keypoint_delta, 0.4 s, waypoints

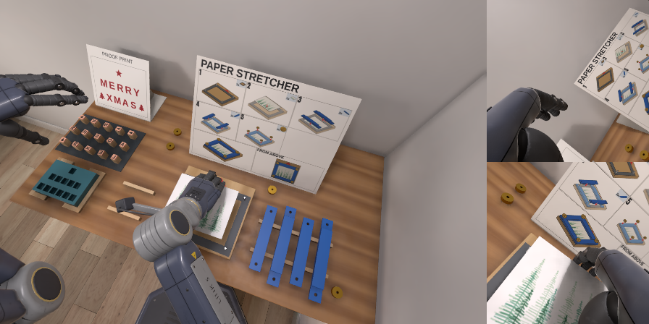R -92 585 185, 0 100 0, 30 0 95, 96, tips 15 -23 116, 21 118 117, 4 118 118, -13 116 116, -28 111 98. L -334 366 279, 24 87 44, -69 47 -54, 96, tips 15 12 123, 21 -106 124, 4 -106 125, -13 -107 122, -28 -104 102. Base. Camera 1470, 3 88 47, 100 -4 0

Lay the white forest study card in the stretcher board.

R506526498497499503508499499t499501501i500499500m500499501r500498501l500499501 L500500500 B500500500
